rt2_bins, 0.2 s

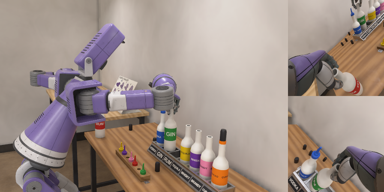R 583 -41 283, 0 0 -100, 96 26 0, 19, tips 15 27 124, 23 62 126, 5 62 126, -10 43 55. L 300 448 238, 0 0 -100, -97 25 0, 40, tips 15 -18 125, 23 -74 125, 7 -73 126, -10 -40 66. Base. Camera -205 -1298 703, 43 88 -22, 90 -43 2

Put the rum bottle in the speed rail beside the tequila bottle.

0 128 128 124 128 128 128 243 128 128 128 128 128 128 128 128 128 128 128 128 128 128 123 128 128 128 171 128 125 128 128 131 128 128 131 128 128 128 128 128 128 128
